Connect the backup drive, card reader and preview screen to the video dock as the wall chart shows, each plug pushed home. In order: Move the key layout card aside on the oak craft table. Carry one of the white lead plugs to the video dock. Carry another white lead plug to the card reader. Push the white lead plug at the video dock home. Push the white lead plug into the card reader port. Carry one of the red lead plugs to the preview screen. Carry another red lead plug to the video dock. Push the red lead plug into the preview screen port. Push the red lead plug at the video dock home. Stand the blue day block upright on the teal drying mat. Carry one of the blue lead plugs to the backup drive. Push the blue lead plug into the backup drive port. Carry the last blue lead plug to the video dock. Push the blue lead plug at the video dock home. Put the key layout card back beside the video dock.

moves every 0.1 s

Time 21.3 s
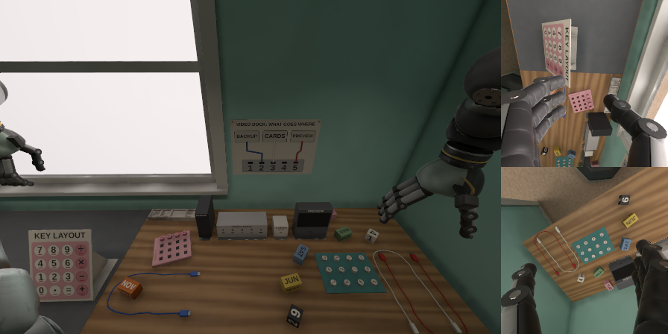C532 R598578326500600500408500539126t500425645i523574647m500574647r477574647e609498251 L334581374499599514497486599050t500535645i523467646m500467647r477467647e397520307 E524531

R500481498e499481503 L501480497e500483502
R500479498e498480503 L502479498e500482502
R501479498e497480503 L501478498e501482502
R501479498e497481503 L501478498e501482502
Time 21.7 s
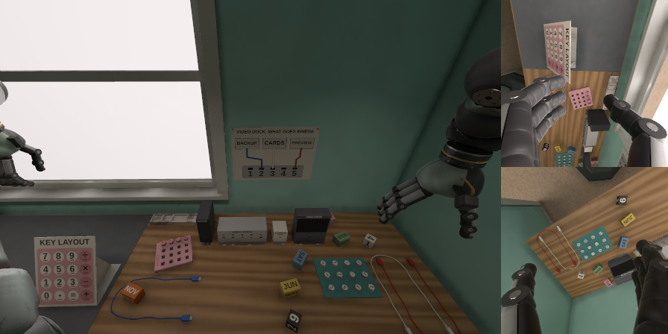C532 R598578326500600500408500539126t500425645i523574647m500574647r477574647e609499250 L334581373499599514497486599050t500535645i523467646m500467647r477467647e397521307 E524531

R501481498e498482504 L501480498e500484502
R500481499e498482504 L501480498e500483502
R500481499e499481504 L501480498e500482502
R501482498e500481504 L501482497e499482501
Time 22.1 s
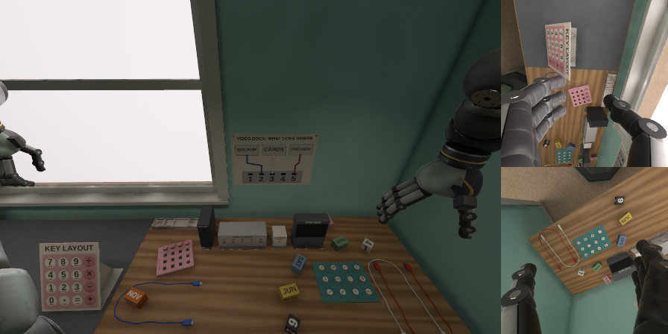C532 R597578326500600501408500538126t500425645i523574647m500574647r477574647e609499251 L334582374499599514497486599050t500535645i523467646m500467647r477467647e397522307 E524531

R501487497e501485503 L501486497e499485501
R501491498e499491503 L502490498e500491502
hold
hold
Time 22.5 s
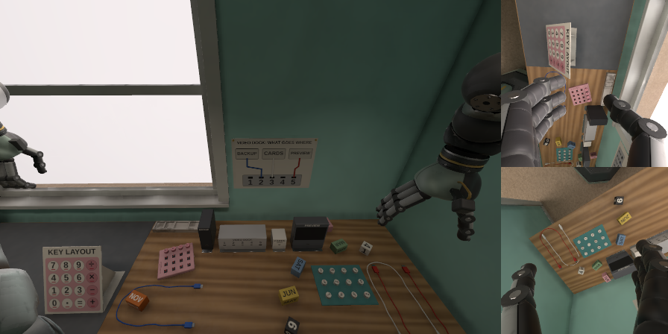C532 R598580326500600501408500539126t500425645i523574647m500574647r477574647e610499251 L335583374499599514497486599050t500535645i523467646m500467647r477467647e396521307 E524531

R500499498 L501498498
hold
hold
E499501
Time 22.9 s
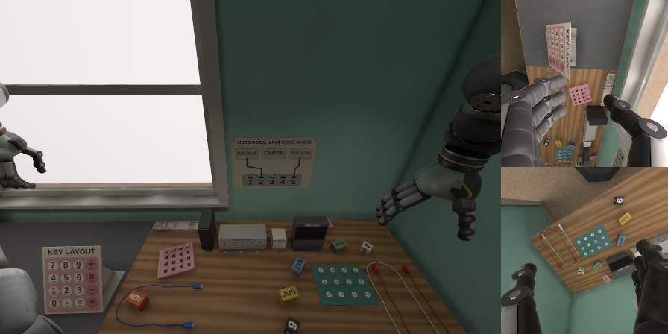C532 R597579326500600501408500539126t500425645i523574647m500574647r477574647e610499251 L334583373499599514497486599050t500535645i523467646m500467647r477467647e396521306 E524531

E483509
E456524
E428539
E416546
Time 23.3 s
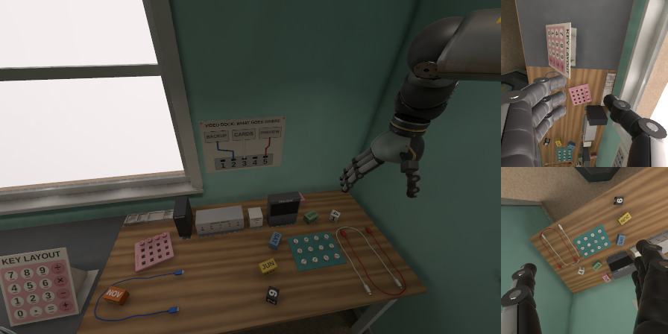C537 R581577340500600501403500524126t500425645i523574647m500574647r477574647e605497267 L314581347497599514482486597050t500535645i523467646m500467647r477467647e385519290 E515536

E427540
E454525
hold
hold
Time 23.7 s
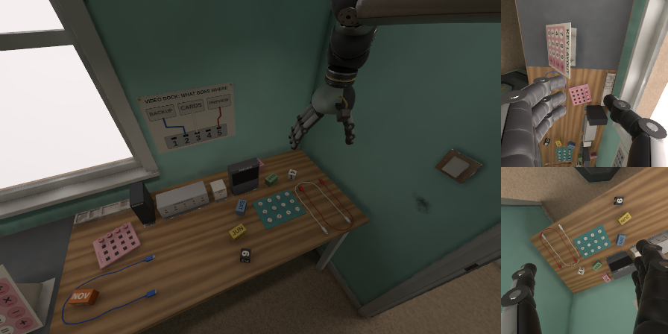C545 R550574357500600501400500499126t500425645i523574647m500574647r477574647e591494292 L290578297494599513459486590050t500535645i523467646m500467647r477467647e373515259 E500544

hold
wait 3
Lt500501500i500498501m500499500r500498500
Lt500508503i500486502m500492502r500488501
Lt500522504i500467502m500478503r500464500
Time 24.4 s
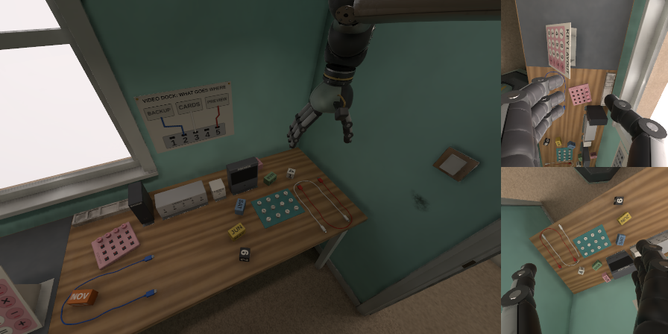C545 R550574357500600501400500499126t500425645i523574647m500574647r477574647e591493293 L289578296494599513458486590057t500538646i523460648m500463648r477461648e373515259 E500544

Lt500532502i500442488m500466501r500447492
Lt500535498i500445482m500467498r500448486
Lt500524496i500467485
Li500486491m500489497r500484490
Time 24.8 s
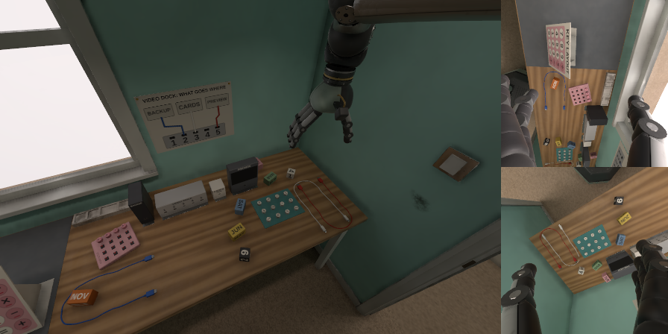C545 R550574357500600501400500499126t500425645i523574647m500574647r477574647e591493293 L290578296494599513458486590125t500571647i523404635m500429647r477405636e373515259 E500544

Lt500506498i500492494r500491493
Lr500493494
Ri500501500r500501500
Ri500507497r500507497
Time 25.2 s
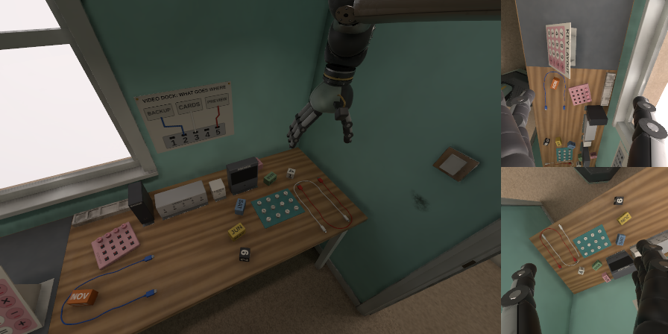C545 R550574357500600501400500499126t500425645i523574647m500574647r477574647e591493293 L290577296494599513458486590126t500576645i523398629m500426646r477398630e373515259 E500544

Ri500516492r500516492
Ri500518490r500518490
Ri500520487r500520487
Ri500515490r500515490
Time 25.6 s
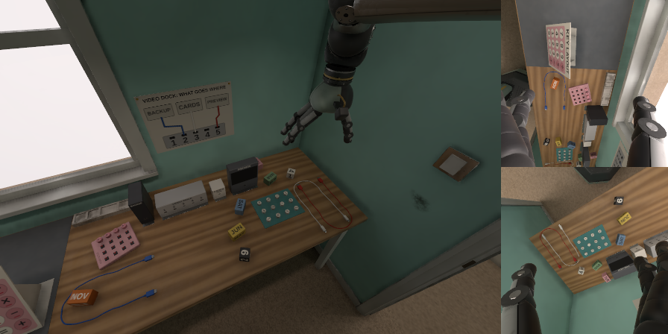C545 R550574357500600501400500499126t500424645i523594636m500574647r477594636e591493293 L289577296494599513458486590126t500576645i523398629m500426646r477399630e373515259 E500544

Ri500510492r500510492
Ri500506495r500506495
hold
hold
R501501499
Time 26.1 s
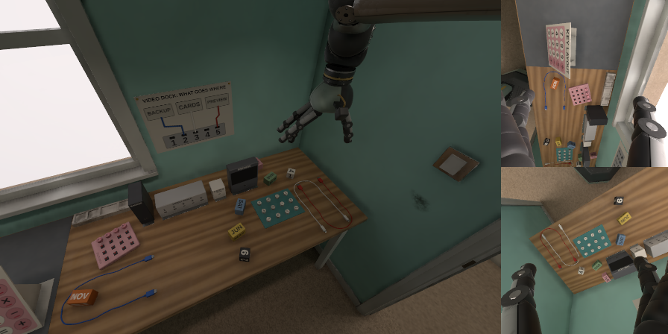C545 R550574357500600501400500499126t500424645i523602629m500574647r477602629e591493293 L290577296494599513458486590126t500576645i523398629m500426646r477399630e373515259 E500544

R500505500500499500500
R498509501500498500500
R497513502501497499500
R495518503502496499500e498512512
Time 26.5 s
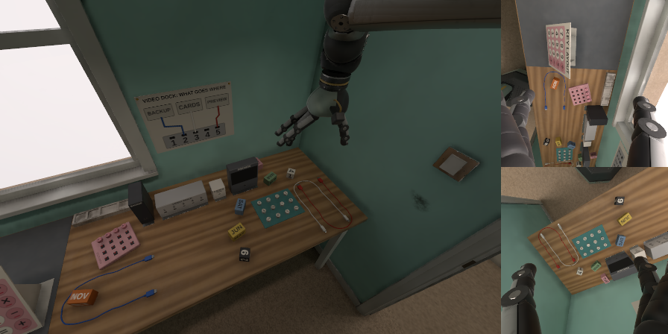C545 R548578358501600501400501496126t500424645i523603629m500574647r477603629e590495295 L289577296494599513458486590126t500576645i523398629m500426646r477399630e373515259 E500544

R493523504502496500500e499516514
R491527504502495500500e497517515
R489531504502494500500e496520516
R486534504502494501500e497524518
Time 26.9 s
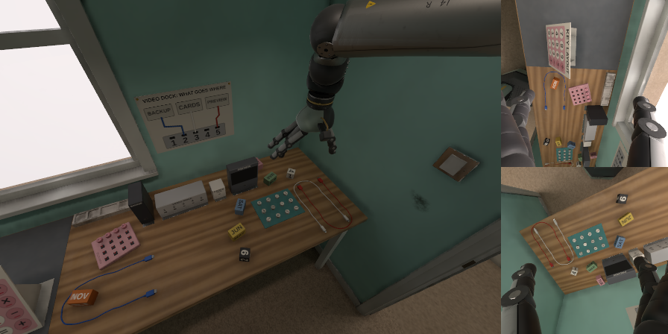C545 R544590360501600503401502488126t500424645i523603629m500574647r477603629e590503300 L290578296494599513458486590126t500576645i523398629m500426646r477399630e373515259 E500544

R484537503503493501500e497526518
R481541502504493501500e497529518
R478544500504493502500e497533518
R476545498504493504500e498536517
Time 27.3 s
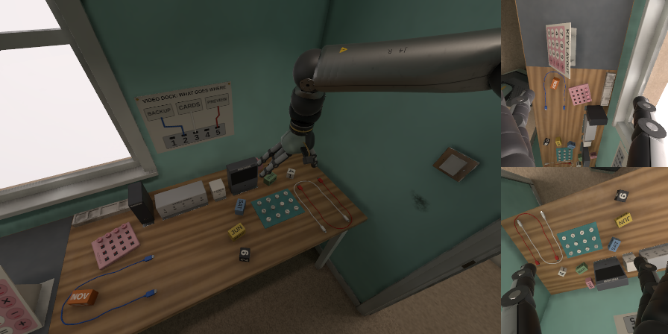C545 R536606362500600507402501480126t500424645i523603629m500574647r477603629e590515308 L290578296494599513458486590126t500576645i523398629m500426646r477399630e373515259 E500544

R474546496505494505500e498539516
R472545494505495505500e498541514
R469546491505495506500e496545513
R467545489506496507500e498547510
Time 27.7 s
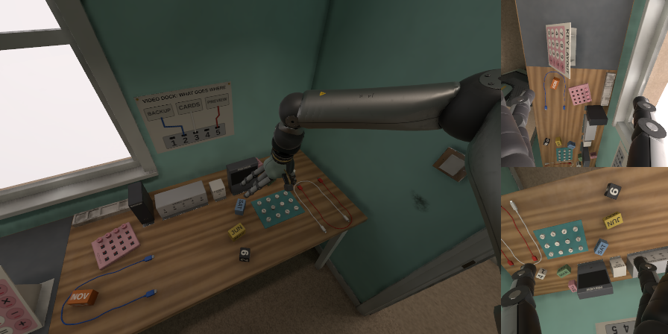C545 R522629360491599514405495470126t500424645i523603629m500574647r477603629e589533314 L290578296494599513458486590126t500576645i523398629m500426646r477399630e373515258 E500544

R466542486506497508500e498547507
R466540483506499509500e499549504 Le500503503
R467537482506501509500e498550501
R468535481506502510500e500552497
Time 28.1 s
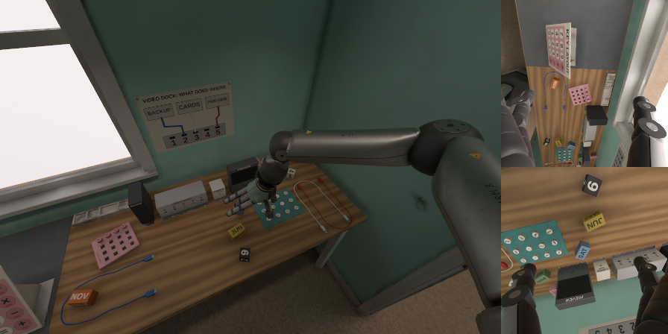C545 R506647354479595522406487468126t500424645i523603629m500574647r477603629e588554316 L290578296494599513458486590126t500576645i523398629m500426646r477399630e373515259 E500544

R469532479506504510500e498552494
R473528478505506509500e500552490
R475526477505508509500e498551487
R480523479504510508500e499549484
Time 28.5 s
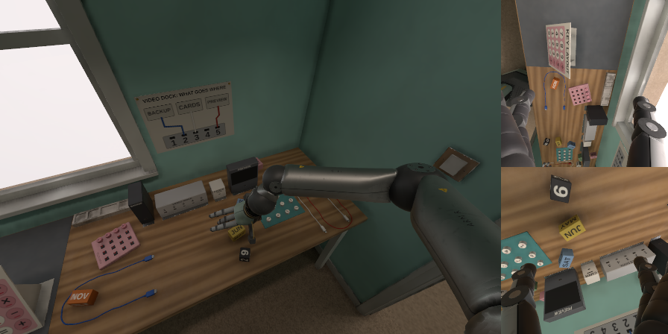C545 R493660345469590531406476475126t500424645i523603629m500574647r477603629e588576312 L290578296494599513458486590126t500576645i523398629m500426646r477399630e373515259 E500544

R484521478504511507500e499549480
R489518479503512506500e499545478
R493516479502513505500e499542476
R498515479502514504500e499540473
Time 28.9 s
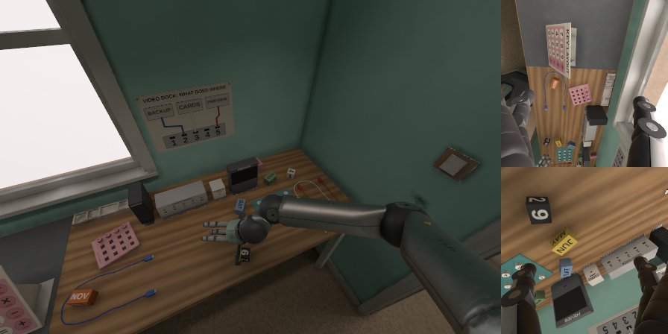C545 R488669336468586540406468492126t500424645i523603629m500574647r477603629e588597302 L290578296494599513458486590126t500576645i523398629m500426646r477399630e373515259 E500544

R502515480502514502500e499537472
R506514479501515501500e499534471
R509513479500515500500e499531471
R513513479499515499500e499528470
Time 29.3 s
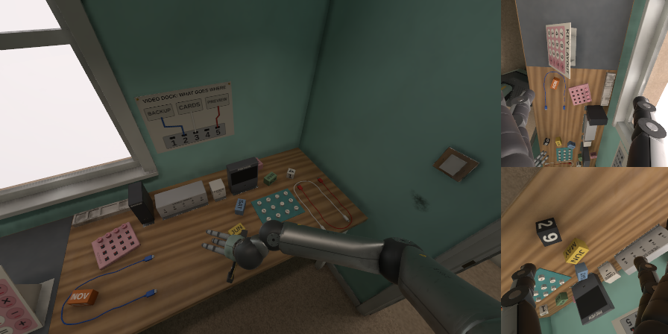C545 R490676328476585547407467513126t500424645i523603629m500574647r477603629e588612289 L290578296494599513458486590126t500576645i523398629m500426646r477399630e373515259 E500544

R514511480499514498500e499524472
R516511479499513497500e499521473
R516510479498513497500e499519475
R517509480498512497500e499516475
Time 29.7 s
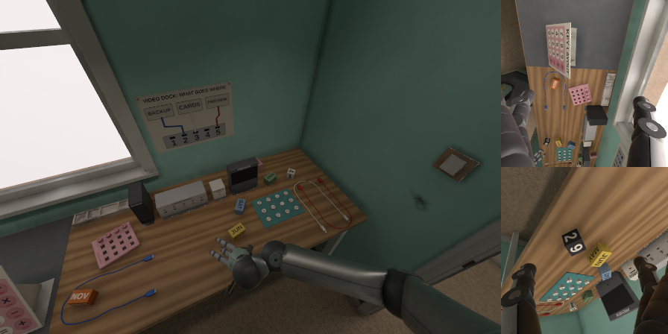C545 R497681319489587548410471533126t500424645i523603629m500574647r477603629e589622277 L290578296494599513458486590126t500576645i523398629m500426646r477399630e373515259 E500544

R517508481498511496500
R516507482498509496500
R514506484498508497500
R513505486498507497500
